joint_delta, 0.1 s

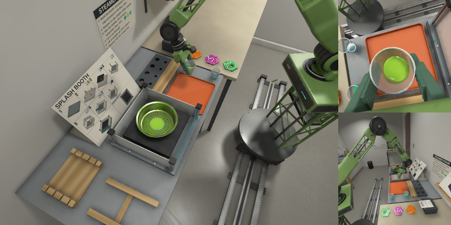R joints 6 45 103 13 61 13, 748 -30 193, -44 24 -86, 48 88 0, 53. Torso joints 728. Base. Camera 916 703 938, -4 -53 -84, -100 5 2

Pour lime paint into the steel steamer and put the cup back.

R533498534487482472490 B500500500
